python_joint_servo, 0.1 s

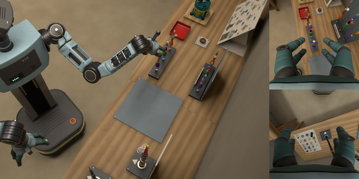R joints 129 33 -111 82 -59 97 134, 499 -173 1132, 0 0 -100, 0 100 0, 112, tips 19 -66 131, 19 66 131, -19 66 131, -19 -66 131. L joints 63 5 38 90 -69 -98 113, 437 611 1090, -5 67 -74, 100 9 0, 46, tips 19 31 131, 19 -31 131, -19 -31 131, -19 30 131. Torso joints 665. Base. Camera 966 -86 2239, -32 34 -88, 66 75 5
right.servo_j([2.257, 0.582, -1.933, 1.423, -1.024, 1.700, 2.343])
right.gripper.move(0.112)
right.move_thumb(0.019, -0.066, 0.131)
right.move_index(0.019, 0.066, 0.131)
right.move_middle(-0.019, 0.066, 0.131)
right.move_ring(-0.019, -0.066, 0.131)
left.servo_j([1.092, 0.083, 0.657, 1.564, -1.208, -1.718, 1.967])
left.gripper.move(0.046)
left.move_thumb(0.019, 0.031, 0.131)
left.move_index(0.019, -0.031, 0.131)
left.move_middle(-0.019, -0.031, 0.131)
left.move_ring(-0.019, 0.030, 0.131)
torso.move(0.665)
base.move(0.000, 0.000, 0.000)

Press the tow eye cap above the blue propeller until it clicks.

left.servo_j([1.092, 0.070, 0.646, 1.576, -1.220, -1.733, 1.966])
left.gripper.move(0.045)
